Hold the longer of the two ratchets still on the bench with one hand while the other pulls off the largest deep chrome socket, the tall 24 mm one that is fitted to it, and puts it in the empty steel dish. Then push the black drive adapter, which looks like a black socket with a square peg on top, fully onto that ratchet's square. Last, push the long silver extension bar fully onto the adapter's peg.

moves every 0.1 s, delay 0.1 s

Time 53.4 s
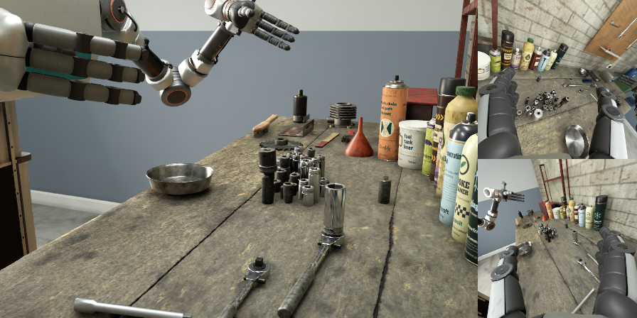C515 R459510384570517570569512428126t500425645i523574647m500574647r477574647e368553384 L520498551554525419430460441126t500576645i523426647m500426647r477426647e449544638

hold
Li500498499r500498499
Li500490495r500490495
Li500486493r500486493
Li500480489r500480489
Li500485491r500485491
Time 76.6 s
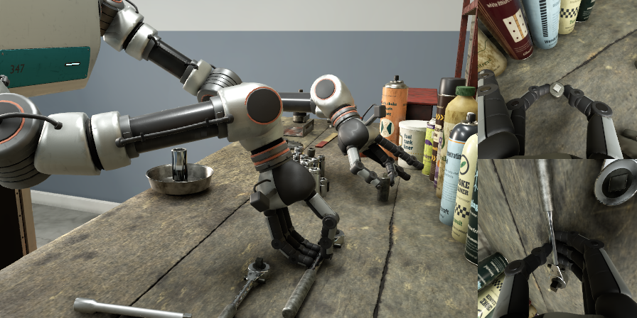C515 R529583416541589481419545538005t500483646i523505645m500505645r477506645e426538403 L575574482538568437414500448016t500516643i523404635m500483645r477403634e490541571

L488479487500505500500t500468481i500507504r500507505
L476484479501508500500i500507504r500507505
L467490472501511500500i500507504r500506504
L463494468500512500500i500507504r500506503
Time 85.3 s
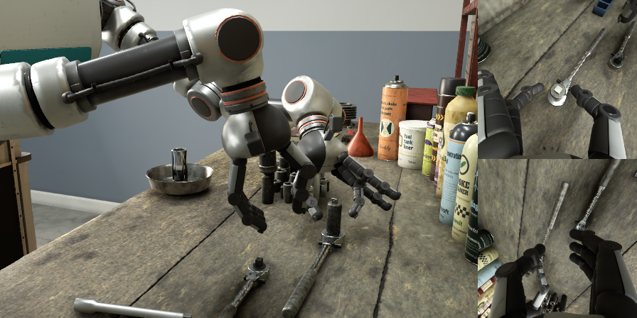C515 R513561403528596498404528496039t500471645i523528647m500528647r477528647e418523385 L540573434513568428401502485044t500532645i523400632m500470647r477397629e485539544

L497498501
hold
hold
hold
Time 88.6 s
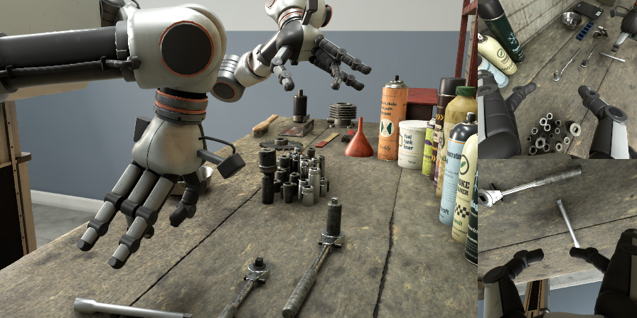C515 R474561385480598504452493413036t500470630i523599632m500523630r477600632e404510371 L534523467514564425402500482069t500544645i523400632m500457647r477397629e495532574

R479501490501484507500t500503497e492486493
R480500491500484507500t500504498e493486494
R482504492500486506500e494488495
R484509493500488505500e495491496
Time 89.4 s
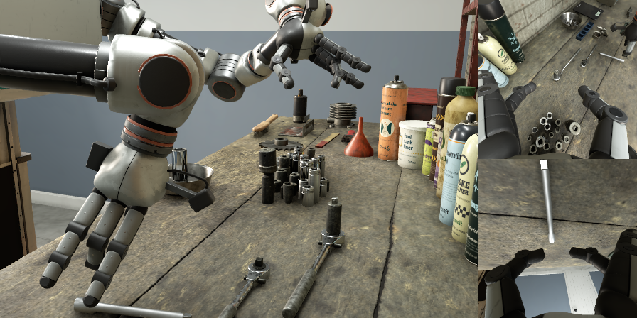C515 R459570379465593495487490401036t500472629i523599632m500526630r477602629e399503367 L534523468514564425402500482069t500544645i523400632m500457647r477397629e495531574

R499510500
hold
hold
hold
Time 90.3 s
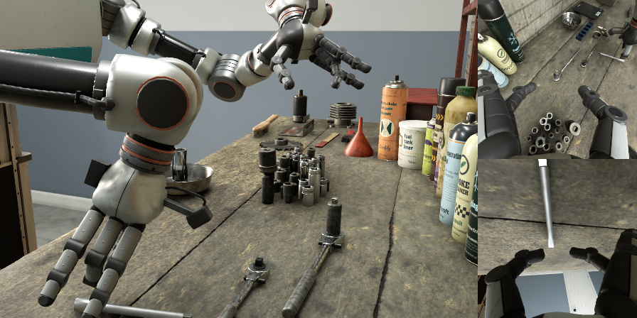C515 R459572379464593494488490401036t500472629i523599632m500526630r477602629e399504368 L534523468514564425402500482069t500544645i523400632m500457647r477397629e496531574

R498500496 L499500496 B500504500
R498500495 L498500495 B500505500
R498500495 L497500494 B500506500
R498500494 L497500494 B500507500
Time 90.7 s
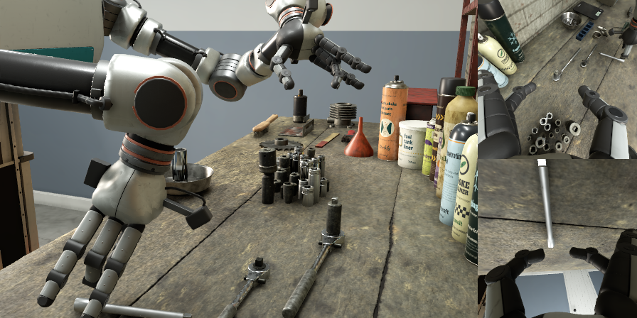C515 R459573378464593494488490401036t500472629i523599632m500526630r477602629e399504369 L534523467514564425402500482069t500544645i523400632m500457647r477397629e496531574

R497500493 L498500493 B500508500
R497500492 L498499492 B500509500
R497500492 L497499492 B500509500
R497500491 L496500491 B500510500
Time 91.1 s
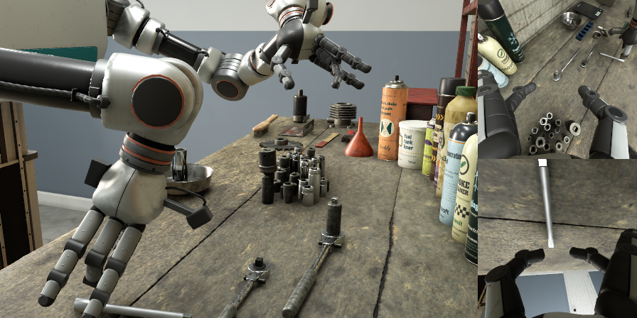C515 R459573379464593494488490401036t500472629i523599632m500526630r477602629e399504371 L534523467513564425402500482069t500544645i523400632m500457647r477397629e498531575

R496500490 L496500490 B500510500
R496500489 L496500490 B500511500
R496500489 L495500489 B500512500
R495500488 L495500488 B500513500
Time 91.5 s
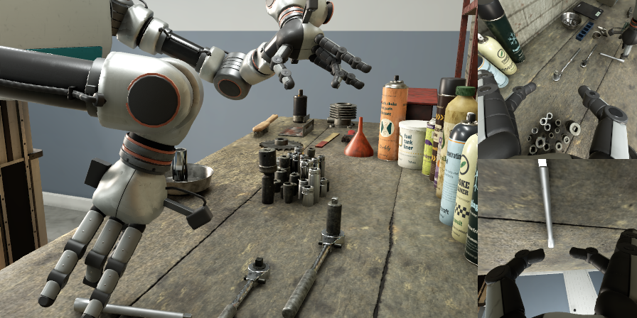C515 R459573378464593494488490401036t500472629i523599632m500526630r477602629e399503375 L534523467514564425402500482069t500544645i523400632m500457647r477397629e500530576

R495499488 L496500489 B500513500
R495499488 L495500488 B500513499
R495500487 L495500487 B500514499
R495501486 L495500486 B499515500
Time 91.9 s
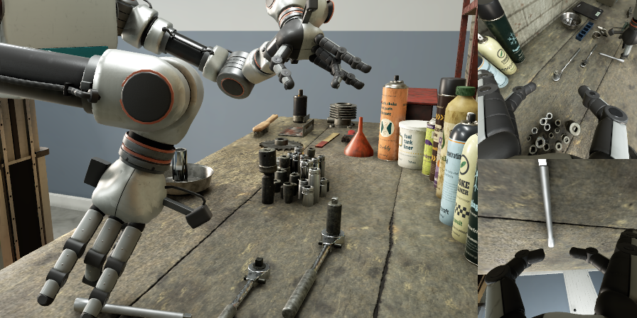C515 R459572378464593494488490401036t500472629i523599632m500526630r477602629e398502379 L534523467513564425402500483069t500544645i523400632m500457647r477397629e502530577

R495500486 L495500486 B499515500
R494499487 L494499487 B501515500
R494500485 L494500485 B500516500
R495501484 L495501484e497501486 B499517500
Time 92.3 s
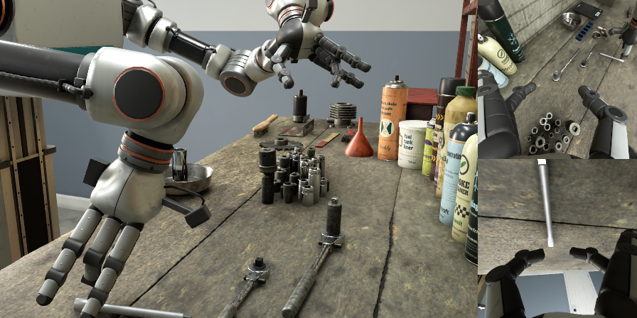C515 R459572378465593494488490401036t500472629i523599632m500526630r477602629e398502384 L534523467513564425402500483069t500544645i523400632m500457647r477397629e504529579

R494500485 L494500485 B500517500
R494499485 L493500485 B500516500
R494500485 L494500485 B500517500
R494500484 L494500484 B500517500
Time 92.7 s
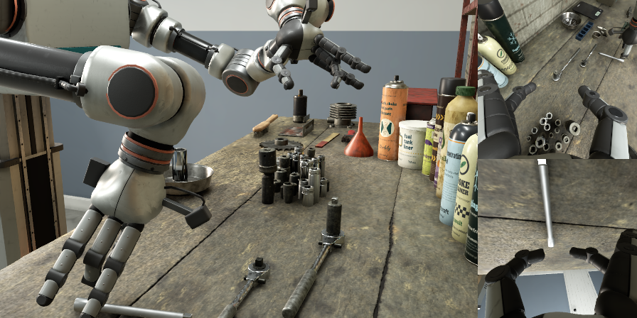C515 R459572378464593495488490401036t500472629i523599632m500526630r477602629e399501390 L533523467513564425402500483069t500544645i523400632m500457647r477397629e506528580

R494500484 L494500484 B500517500
R494500484 L493500484 B500517500
R493500484 L494500484 B500517500
R493500484 L494500484 B500517499
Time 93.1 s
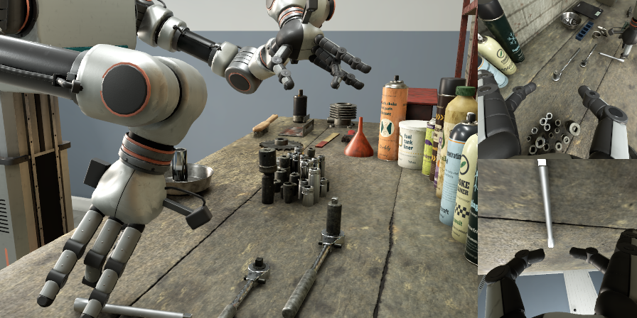C515 R459572378464593495488490401036t500472629i523599632m500526630r477602629e400501398 L534523467513564425402500483069t500544645i523400632m500457647r477397629e508527581

R494500484 L494500484 B500517499
R494500484 L493500484 B500517500
R494500484 L493499485 B499517500
R494500485 L494500485e495499486 B499517500
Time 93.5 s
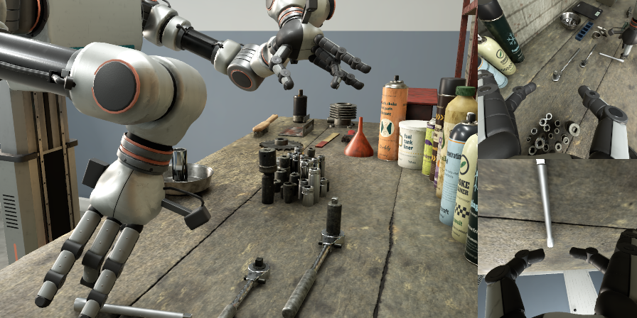C515 R459573378464593495488490401036t500472629i523599632m500526630r477602629e401501403 L533523467513564425402500483069t500544645i523400632m500457647r477397629e509525582

R494499485 L494500485 B500517500
R495500485 L494500485 B500516500
R495501485 L495500485 B500516500
R494501485 L495500485 B500516500
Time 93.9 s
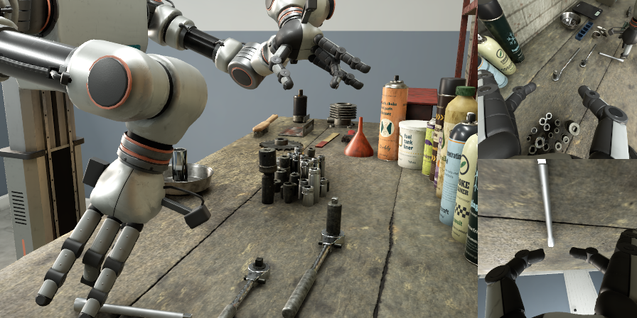C515 R459572378464593495488490401036t500472629i523599632m500526630r477602629e403500410 L533523467513564425401500483069t500544645i523400632m500457647r477397629e510524583

R494500486 L494500486 B500515500
R494499487 L494500488 B500514500
R495500487 L495500487 B500514500
R495501487 L495500487 B500514500
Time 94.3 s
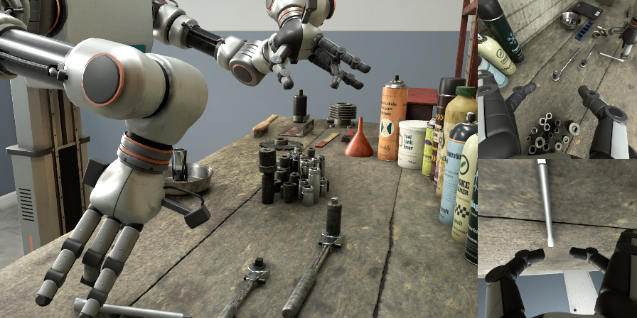C515 R458572378464593495488490401036t500472629i523599632m500526630r477602629e406500416 L533523467513564425402500483069t500544645i523400632m500457647r477397629e511522585

R496500488 L495500488 B500513500
R496500489 L495500489 B500513500
R496500489 L496500489 B500512500
R496500490 L496499489 B500511499
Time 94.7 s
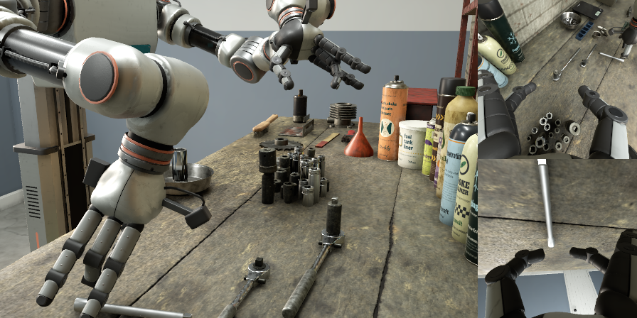C515 R459573379464593495488490401036t500472629i523599632m500526630r477602629e409500422 L533523467513564425402500483069t500544645i523400632m500457647r477397629e512520586

R496500490 L496500490 B500510500
R496501491 L496500491 B500510500
R497500492 L497500492e495499492 B500510500
R497499493 L497500493e495499492 B500509500
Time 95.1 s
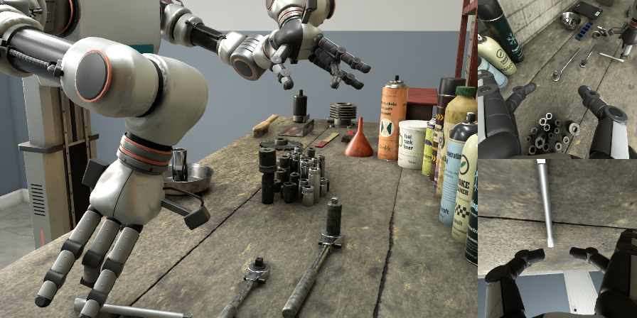C515 R458573379464593495488490401036t500472629i523599632m500526630r477602629e411500426 L533523467513564425401500483069t500544645i523400632m500457647r477397629e512518587

R497500493 L497500493e496498493 B499508500
R497501493 L497500493 B500506500
R497500494 L497500494 B501506500
R499501494 L499501494 B499505500
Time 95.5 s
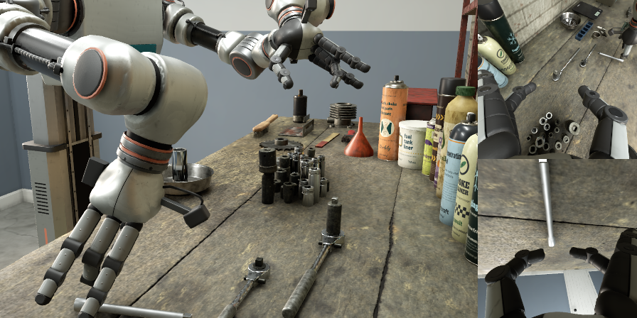C515 R458572379465593495488490401036t500472629i523599632m500526630r477602629e414500430 L533523467513564425401500483069t500544645i523400632m500457647r477397629e511518587

R499500496 L499500496 B499504500
R498499498 L498499498 B501503500
R499500497 L498500498 B500503500
L500501497
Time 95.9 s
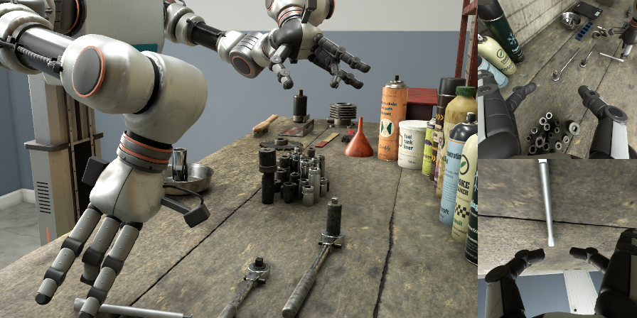C515 R458572379465593494488489401036t500472629i523599632m500526630r477602629e415500432 L533523468513564425401500483069t500544645i523400632m500457647r477397629e511517587

B500501500
hold
hold
hold
R501506501500502500500t500502500m500499500 L500500500
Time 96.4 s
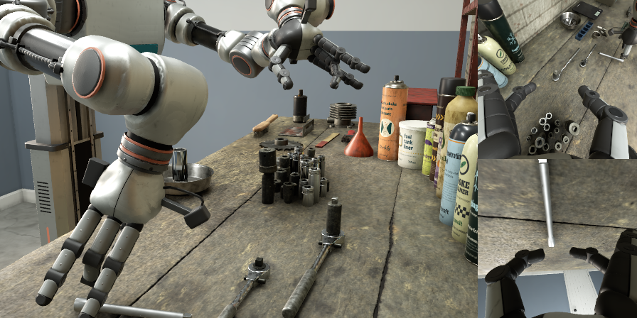C515 R458572379464593494488489401036t500472629i523599632m500526630r477602629e416500432 L533523467513564425401500483069t500544645i523400632m500457647r477397629e511517587

R501512502500503500500t500505498i500502498m500491497r500498502
R502517503500504500500t500502500i500503497m500498500r500501500
R502518503500504500500t500504498i500503497m500494498r500499501
R502517503500503499500t500512495i500501499m500484492r500497503
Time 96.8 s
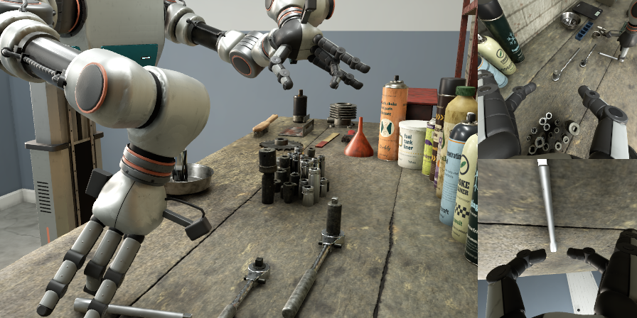C515 R459577380464593496484489402028t500475628i523598633m500521629r477602629e418503433 L533523467513564425402500483069t500544645i523400632m500457647r477397629e511517587

R501515501t500499500i500504496m500499500r500500499
R500513500t500506499i500502498m500492498r500499500
R500511500t500498503i500505495m500503506r500503497
R500509500t500503502m500499504
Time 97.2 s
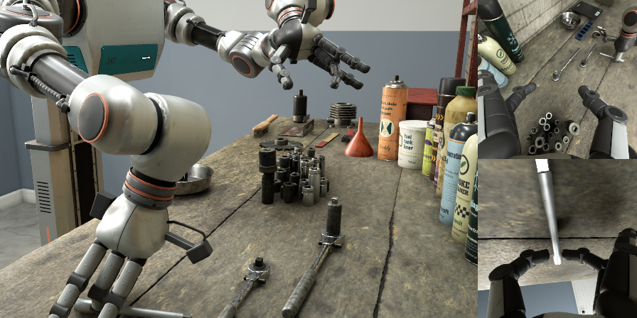C515 R459584380465594497481490402018t500479627i523597634m500514627r477600631e420506435 L533523467513564425402500483069t500544645i523400632m500457647r477397629e511517587

R500507500t500504501m500499503
Rt500506500m500496500
Rm500495500
Rt500504500m500498500
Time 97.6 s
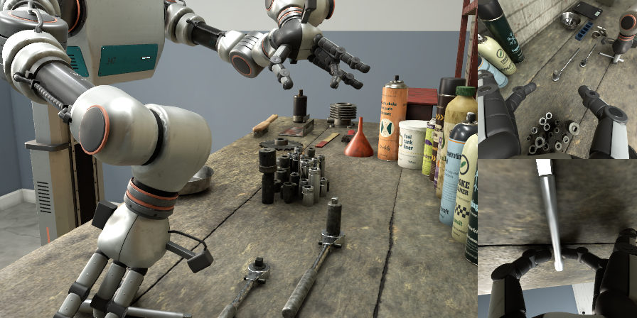C515 R459586381465594497481490402012t500483628i523598633m500513631r477603629e421508436 L533523468513564425401500483069t500544645i523400632m500457647r477397629e511517587

Rt500504501m500501500
Rt500506497i500503497m500488493r500497502
Rt500513491i500501499m500476482r500495505
Rt500518485i500498502m500469472r500494505
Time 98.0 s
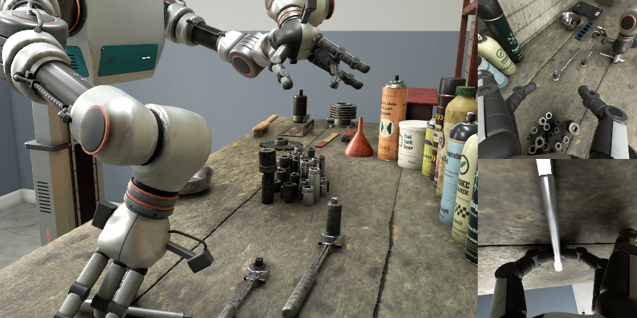C515 R459586380465594497481490402005t500487628i523597634m500510630r477601630e421508435 L533523467513564425401500483069t500544645i523400632m500457647r477397629e511517587

Rt500515489i500495504m500474479r500494505
R500499500t500513492i500493505m500477484r500492506
R500492500m500476484r500494504
R500484501t500514491m500475482
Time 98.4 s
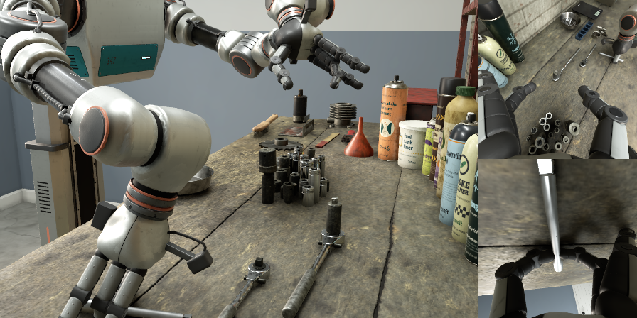C515 R459587380465594497481489402004t500488628i523595636m500509630r477592638e421508435 L533523467513564425401500483069t500544645i523400632m500457647r477397629e511517587

R502476502500501499500i500496503
R506472504499501496500t500511493i500495503m500480487r500501499
R512476509498500490500t500510493i500497502m500481487
R518482513497500486500t500512492i500499500m500478485r500504498
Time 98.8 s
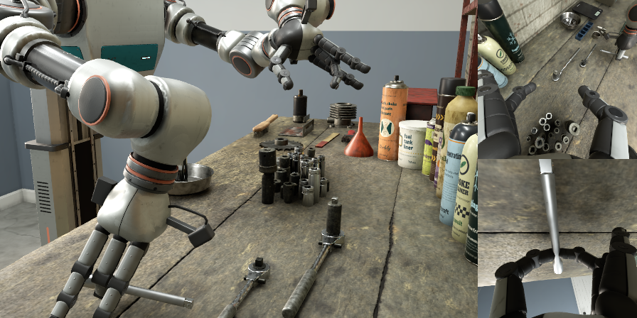C515 R461577381467594496480489403004t500488628i523588641m500509630r477584643e416503433 L533523467513564425401500483069t500544645i523400632m500457647r477397629e511517587

R521487515497500484500t500514490i500499500m500475481
R523489517497500482500t500516488m500473478
R524490517496501482500t500518487i500497502m500471475r500504497
R524489517496501482500t500519485i500496502m500470473
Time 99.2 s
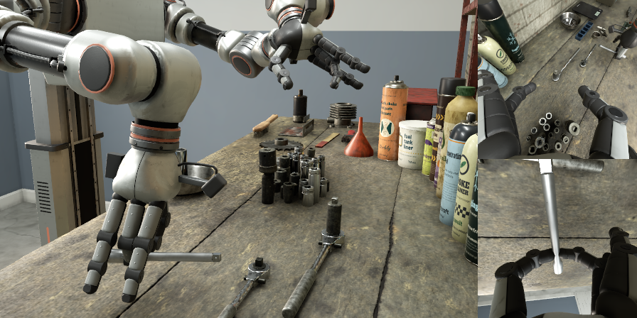C515 R470571387490599490478488403003t500487628i523585642m500509630r477585642e403500430 L533523467513564425401500483069t500544645i523400632m500457647r477397629e511517587

R523490517497500481500
R523491517497500481500t500519486i500498501
R523490517496501482500i500498501
R523490517496501482500
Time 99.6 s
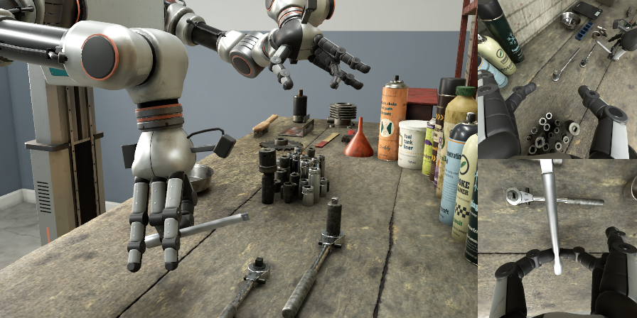C515 R481567394517597484474489404003t500488628i523581644m500509630r477584643e393499429 L533523467513564425401500483069t500544645i523400632m500457647r477397629e511517587

R524491517496500482500
R523491516496500482500
R523491517497500482500
R523491516497500481500
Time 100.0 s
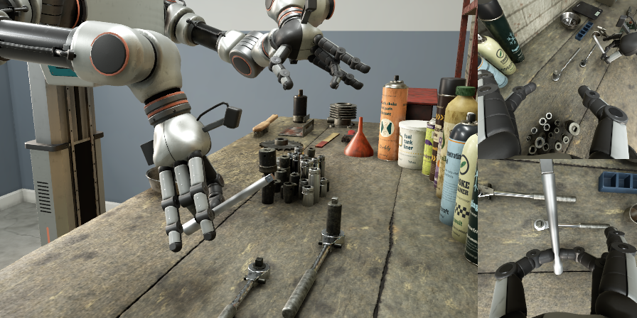C515 R492563401541588477470489405003t500488628i523580644m500509630r477583643e387499429 L533523467513564425401500483069t500544645i523400632m500457647r477397629e511517587

R523492516496500481500
R524491516495500482500
R524491517496500482500
R524491517496500482500
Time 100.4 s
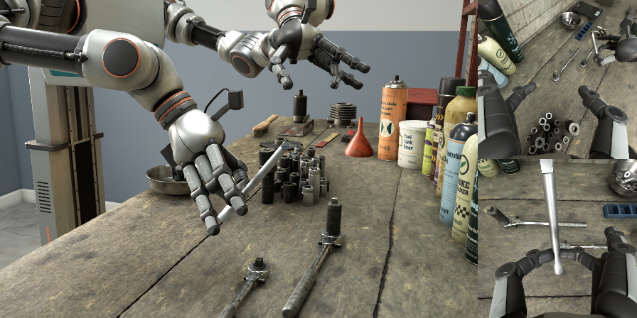C515 R503558408563572472467492406003t500488628i523580644m500509630r477583643e385500429 L533523467513564425401500483069t500544645i523400632m500457647r477397629e511517587

R523492517496501482500
R524492517496501482500
R524492516496500482500
R523492516496500483500
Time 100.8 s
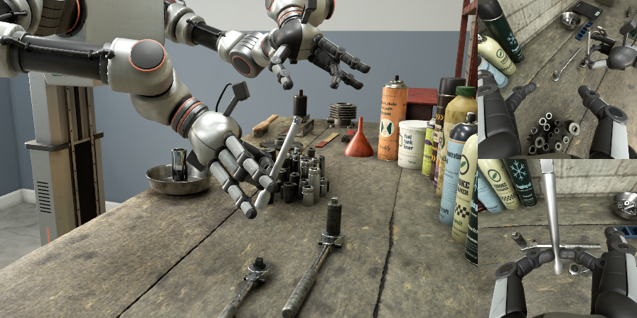C515 R514554415580551467465495406003t500488628i523580645m500509630r477583643e387503429 L533523467513564425402500483069t500544645i523400632m500457647r477397629e511517587

R518494512497501487500
R515494511498500490500e505527507
R512495509498500492500e499544513
R509497506498500493500e497556520
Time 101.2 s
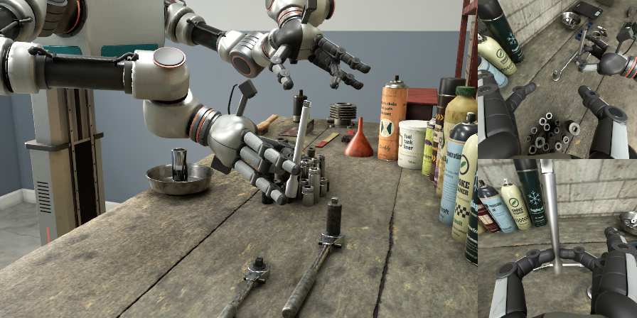C515 R524551421589532466465498406003t500488628i523580645m500509630r477583643e391513431 L533523467513564425401500483069t500544645i523400632m500457647r477397629e511517587

R511498504498501492500e501560526
R518498506497501491500e510563534
R523501508497501491500e519558537
R524504507499501494500e523542532
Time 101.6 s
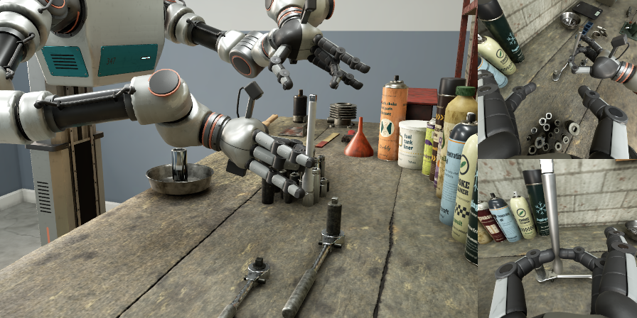C515 R529550424591521465464499407003t500488628i523580645m500509630r477583643e392538442 L533523467513564425401500483069t500544645i523400632m500457647r477397629e511517587

R522505505499501496500e522525523
R517505504e517513514
R510503503e511506507
Re505503503
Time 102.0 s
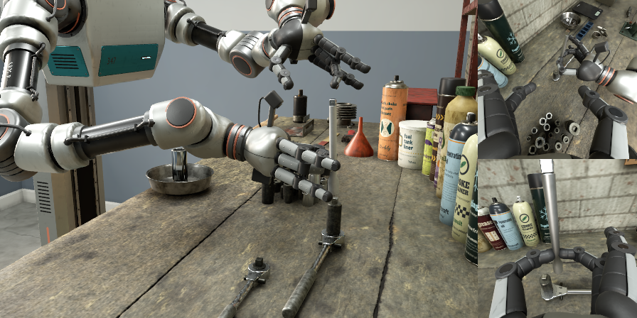C515 R539552426592514464463500407003t500488628i523580645m500509630r477583643e401550452 L533523467513564425402500483069t500544645i523400632m500457647r477397629e511517587

R501499501
hold
hold
R501500500502500502500
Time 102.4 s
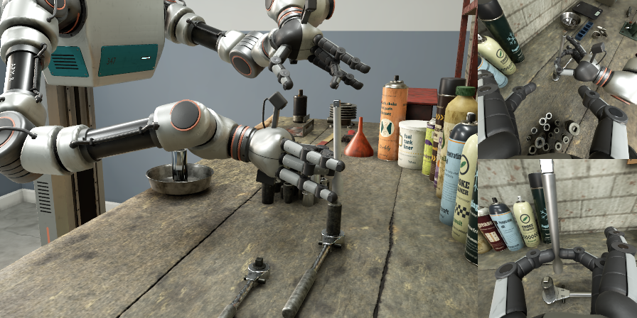C515 R540552427592514464463500407003t500488628i523580645m500509630r477583643e402551453 L533523467513564425401500483069t500544645i523400632m500457647r477397629e511517587

R501501501504500503500e503499500
R502501502505500503500
R502501503506500504500e505500501
R502500503506500504500
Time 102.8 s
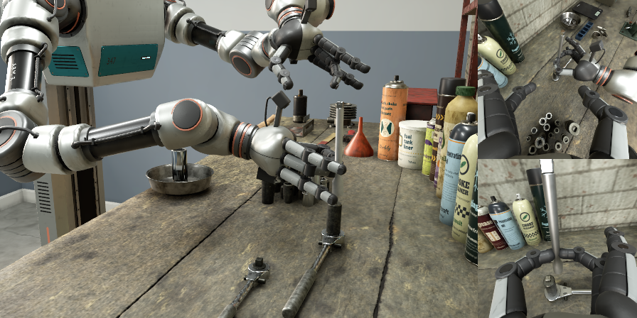C515 R540553427591519464463503407003t500488628i523580645m500509630r477583643e404550453 L533523467513564425401500483069t500544645i523400632m500457647r477397629e511517587

R503500503505500504500
R503501503505500504500
R502502503506499504500
R502501503506499504500
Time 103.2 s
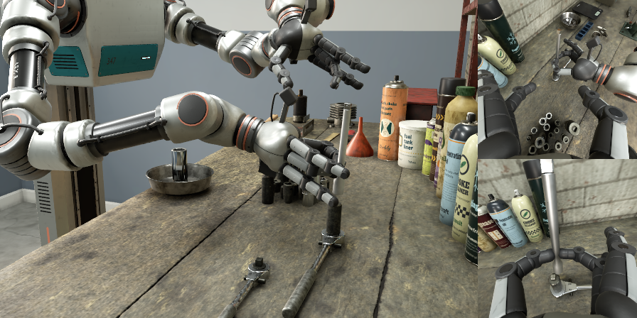C515 R542554429590528467463509408003t500488628i523580645m500509630r477583643e407548452 L533523467513564425402500483069t500544645i523400632m500457647r477397629e511517587

R502502502505500504500
R501505502
R500506502501500501500
R500505501
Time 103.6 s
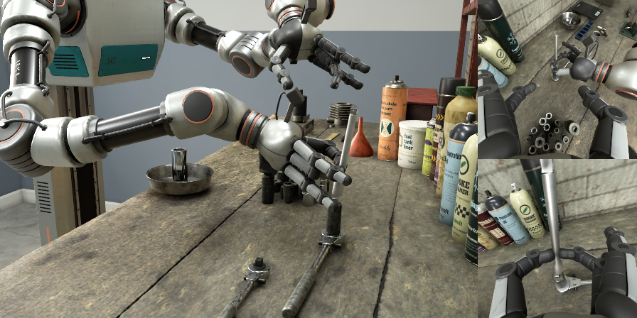C515 R542555429589534469463513408003t500488628i523580645m500509630r477583643e408548451 L533523467513564425402500483069t500544645i523400632m500457647r477397629e511517587

R500503501
R499502502
R498501504
R498500506
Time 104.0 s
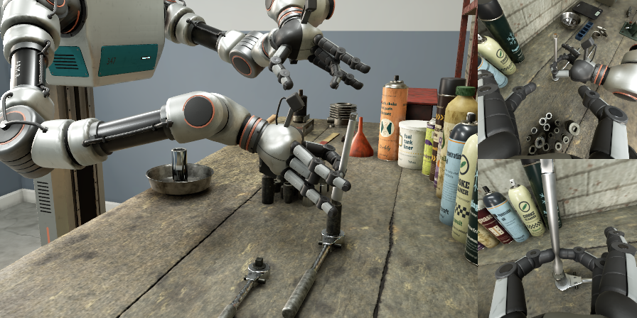C515 R542557430589534469463513408003t500488628i523580645m500509630r477583643e408548452 L533523467513564425401500483069t500544645i523400632m500457647r477397629e511517587

R497501507
R498501506496500498500
R498501506492500496500
R498500505490500496500
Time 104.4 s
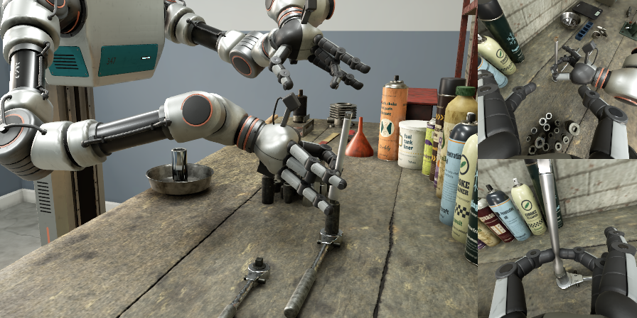C515 R541557432589533468463511408003t500488628i523580645m500509630r477583643e406550453 L533523467513564425401500483069t500544645i523400632m500457647r477397629e511517587

R499501503490500496500
R500501501492500496500e498512512
R500502499494500497500e500513514
R500502498
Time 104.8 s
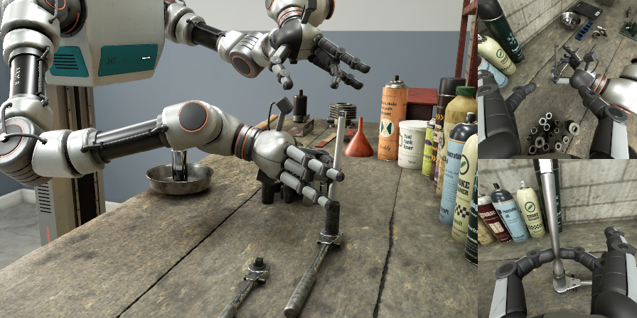C515 R541557434591523464463501407003t500488628i523580645m500509630r477583643e405555457 L533523467513564425401500483069t500544645i523400632m500457647r477397629e511517587

R500502499e502507507
R500501499
hold
hold
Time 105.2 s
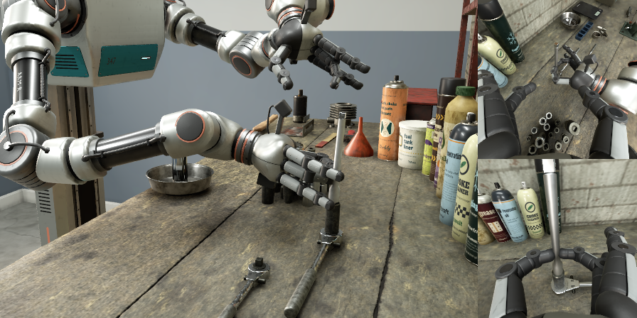C515 R541558433591521464463499407003t500488628i523580645m500509630r477583643e405558460 L533523467513564425402500483069t500544645i523400632m500457647r477397629e511517587

hold
R501503499
R501506499e501505507
R500508499e501507509
R500511499e500507509
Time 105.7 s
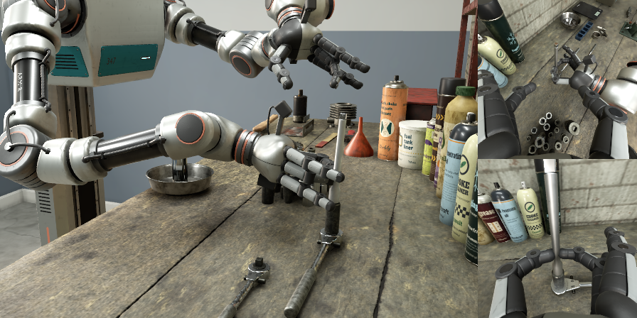C515 R541558433591520464463499407003t500488628i523580645m500509630r477583643e405559462 L533523468513564424401500483069t500544645i523400632m500457647r477397629e511517587

R501513499e500507508
R501514499e500506508
Re500505505
R501514498
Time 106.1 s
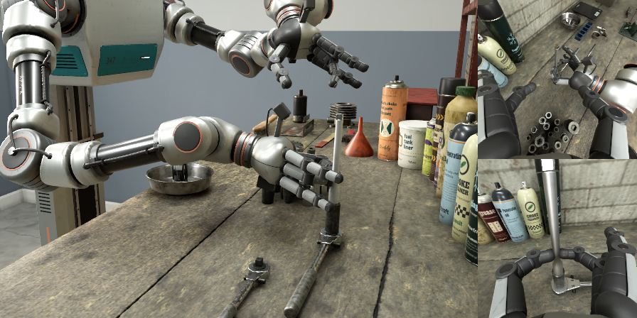C515 R541559434591519464463499407003t500488628i523580645m500509630r477583643e406561464 L533523468513564424401500483069t500544645i523400632m500457647r477397629e511517587

hold
hold
hold
R502509498
R502505498e501503505
